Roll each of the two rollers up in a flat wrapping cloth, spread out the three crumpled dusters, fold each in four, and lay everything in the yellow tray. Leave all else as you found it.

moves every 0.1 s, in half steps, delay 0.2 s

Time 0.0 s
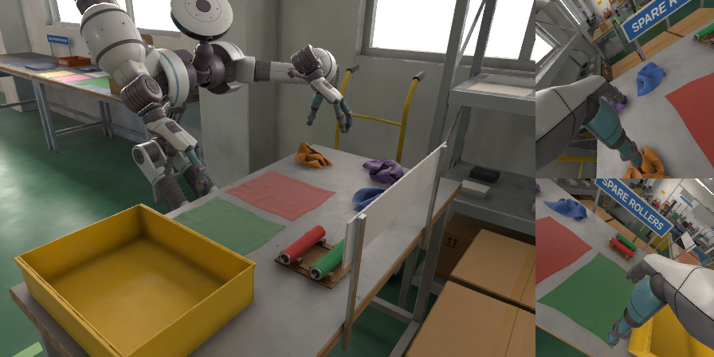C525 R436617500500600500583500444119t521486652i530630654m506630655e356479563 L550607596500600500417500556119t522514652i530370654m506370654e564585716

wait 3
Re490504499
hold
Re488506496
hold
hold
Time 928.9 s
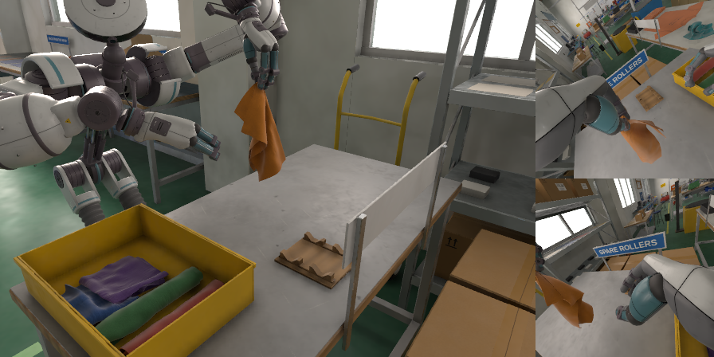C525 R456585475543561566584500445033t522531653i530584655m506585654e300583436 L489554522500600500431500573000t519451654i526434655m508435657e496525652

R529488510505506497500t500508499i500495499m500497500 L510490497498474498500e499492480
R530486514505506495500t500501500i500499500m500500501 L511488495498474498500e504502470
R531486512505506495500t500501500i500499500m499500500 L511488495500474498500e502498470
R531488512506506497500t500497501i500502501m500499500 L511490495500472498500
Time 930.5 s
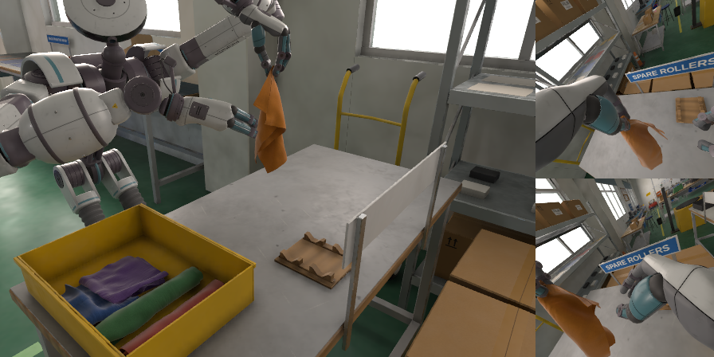C525 R480573487557547567576500435026t522535653i530581655m506581654e324586435 L498544519508600498401508506000t519451654i526434655m508435657e490511633

R530486516503502496500 L509488495499474496500
R528486516505504497500 L509488495499474494500
R526486516505504497500 L509488495499474494500
R524490513503502496500 L508490497499476496500e487486476
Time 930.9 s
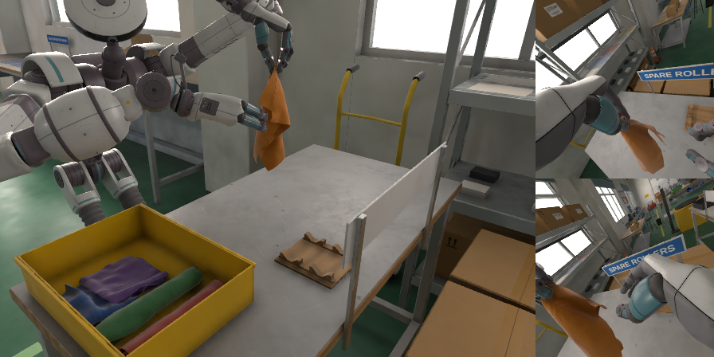C525 R487570490559545567575500434026t522535653i530581655m506581654e332587435 L500542519511599499401511487000t519451654i526434655m508435657e489509627

R523492511503502496500 L506492497498480498500e487486480
R517494510 L505494497498486498500e488486486
R509494507 L504496499500490498500
R504496503500502500500
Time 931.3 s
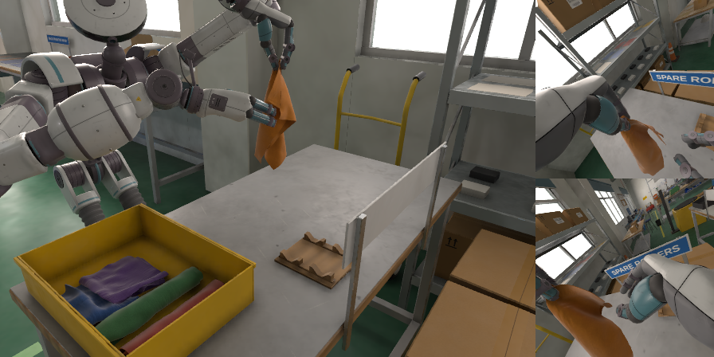C525 R491568493561542567574500432026t522535653i530581655m506581654e338588436 L502540518514599499405513472000t519451654i526434655m508435657e486506622

L500498500
hold
hold
hold
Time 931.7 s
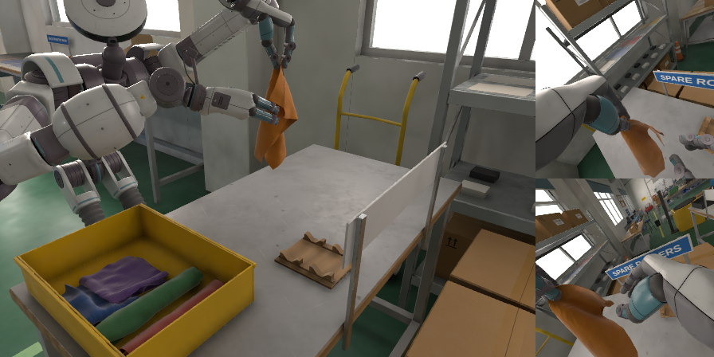C525 R493567494562541567573500432026t522535653i530581655m506581654e340588436 L503539518515599500407514466000t519451654i526434655m508436657e485505621

hold
hold
hold
hold
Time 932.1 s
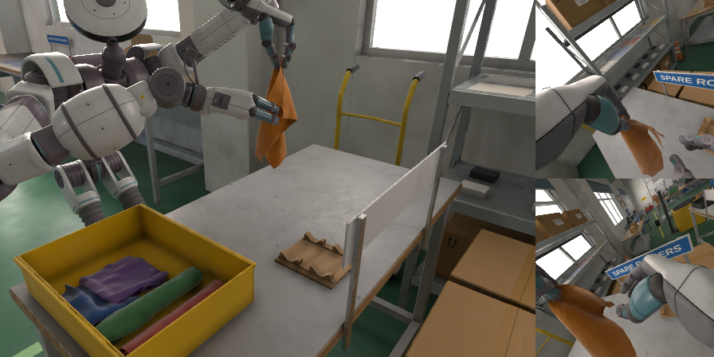C525 R493567494562541567573500432026t522535653i530581655m506581654e340589436 L503539518515599500407514466000t519451654i526434655m508436657e485505621

hold
hold
hold
hold
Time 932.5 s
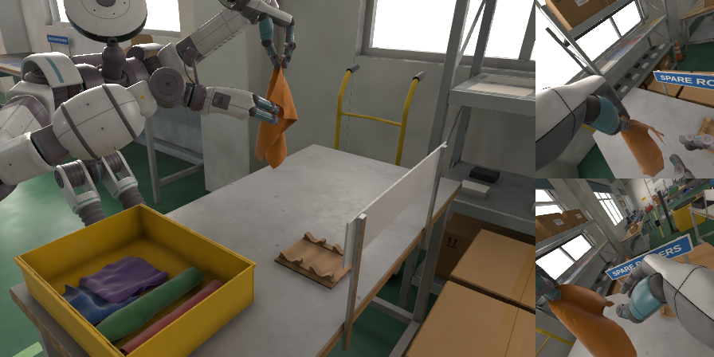C525 R493567494562541567573500432026t522535653i530581655m506581654e340589436 L503539518515599500407514466000t519451654i526434655m508436657e485505621

hold
R497492504500502500500e500492500
R497484508500506498500e502490498
R494474511500510498500
R492472513500514500500
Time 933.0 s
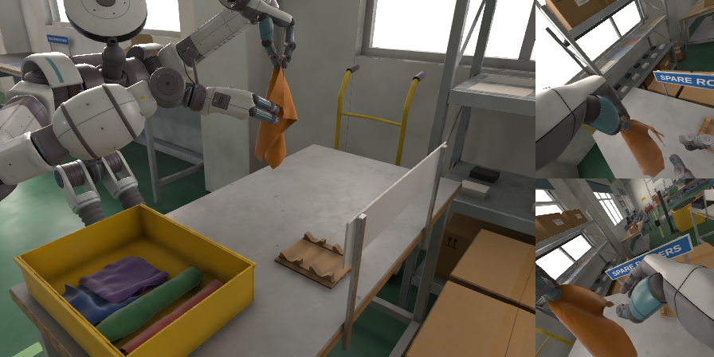C525 R493567494563541566573500431026t522535653i530581655m506581654e340588436 L503539518515599500407514466000t519451654i526434655m508436657e485505621

R492462515500516500500
R491464519500516500500
R499468522500516500500
R509478525500514502500
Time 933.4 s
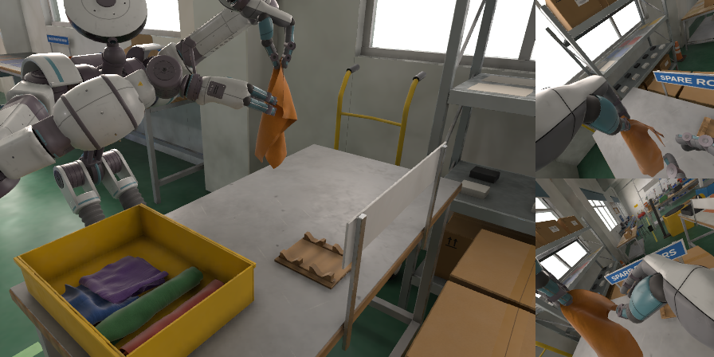C525 R492561496569540560566500425026t522535653i530581655m506581654e342586436 L503539518515599500407514466000t519451654i526434655m508436657e485505621

R521496525
R529510524e535500509
R530516520e529504508
R524512515e525504507
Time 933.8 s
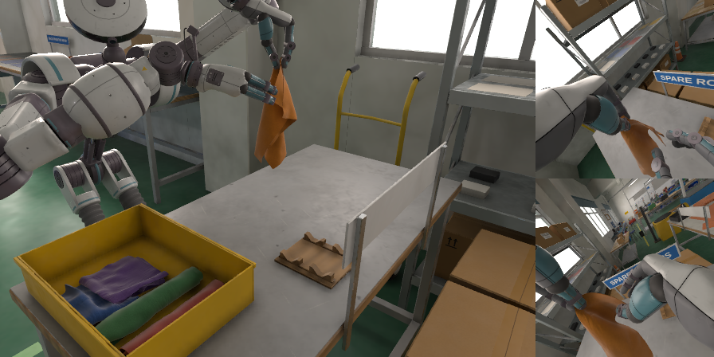C525 R493556501574541554559500419026t522535653i530581655m506581654e349584438 L503539518515599500407514466000t519451654i526434655m508436657e485505621

R516510512
R511506508
hold
hold
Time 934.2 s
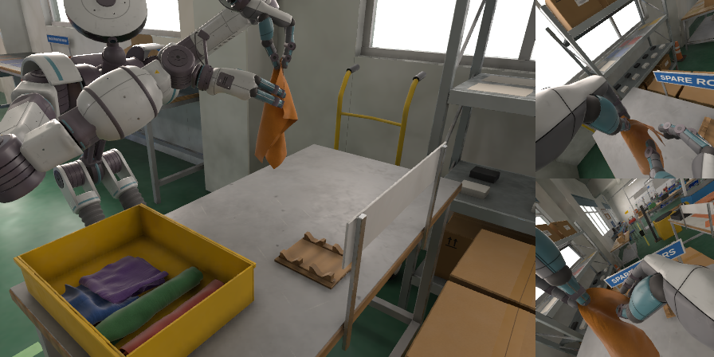C525 R498559504574541554559500419026t522535653i530581655m506581654e354585439 L503540518515599500407514466000t519451654i526434655m508436657e485505621

hold
hold
hold
hold
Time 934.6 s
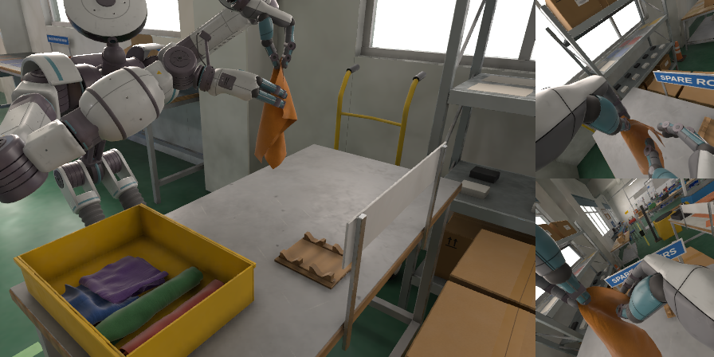C525 R499559505574541554559500419026t522535653i530581655m506581654e355585440 L503539518515599500407514466000t519451654i526434655m508436657e485505621

Rt500503500i500497500m500498500
Rt500506500i500494500m500496500
Rm500496500
Rt500505500i500494500m500496500
Rt500505500i500494500m500496500
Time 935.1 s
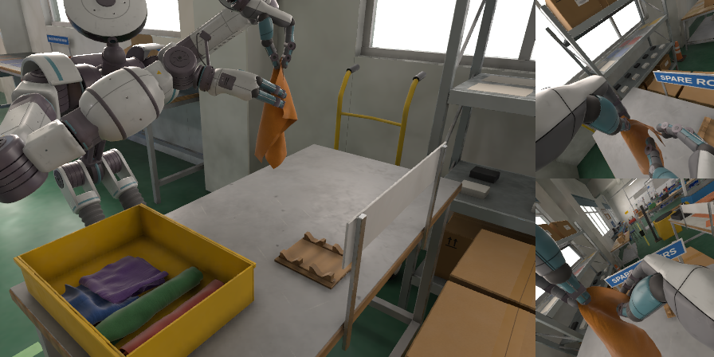C525 R499559505574541554559500419021t522538653i530578655m506579654e355585440 L503539518515599500407514466000t519451654i526434655m508436657e485505621

Rt500505500i500494500m500495500
Rt500505500i500494500m500495500
Rt500505500i500494500m500495500
Rt499505500i500494500m500495500
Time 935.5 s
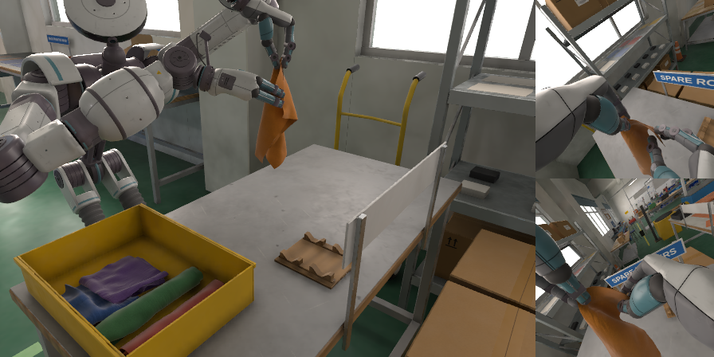C525 R499559505574541554559500419008t522544654i530571655m506574654e355585440 L503539518515599500407514466000t519451654i526434655m508436657e485505621

Rt499505500i500493499m500495500
Rt500506499m500495500
Rt500508499m500495500
Rt500504499m500495500
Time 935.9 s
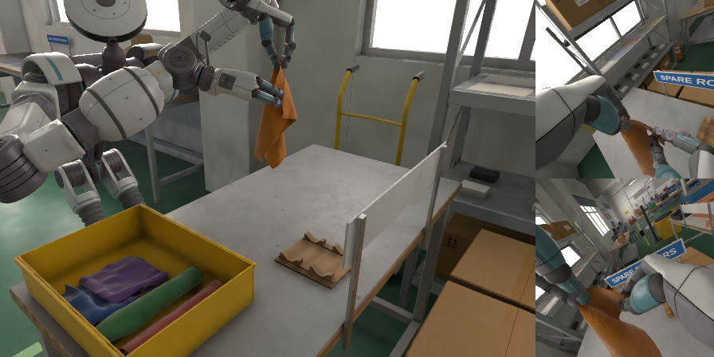C525 R499559505574541554559500419000t521548654i530565656m506567654e355585440 L503539518515599500407514466000t519451654i526434655m508436657e485505621

Rt501510497i499491497m500499499
Rt502521492i499484494m500495497
Rt504531487i498478491m501492495
Rt504533486i498477490
hold
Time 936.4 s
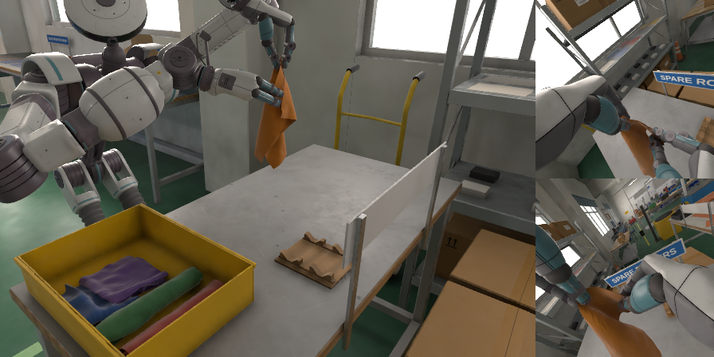C525 R499559505574541554559500419000t521549654i531564655m506563654e355585440 L503539518515599500407514466000t519451654i526434655m508436657e485505621

Ri496479491
hold
hold
hold
hold
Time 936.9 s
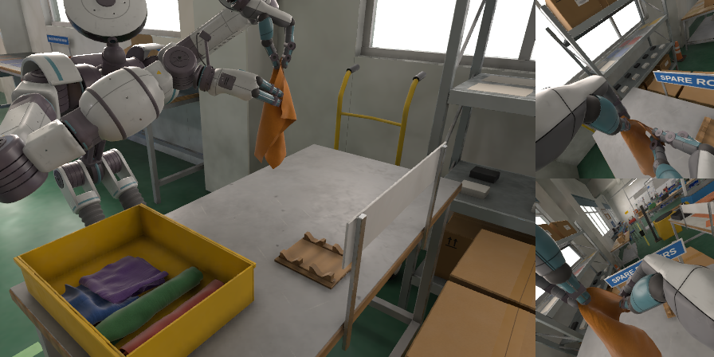C525 R499559505574541554559500419000t519550654i529563655m507562653e355585440 L503539518515599500407514466000t519451654i526434655m508436657e485505621

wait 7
R496496499498500502500 L500502502498504500500
R492494499497500504500 L500506502498506500500
R488488498495498505500 L501508506498510502500
R486486496495496507500 L501510506498514502500
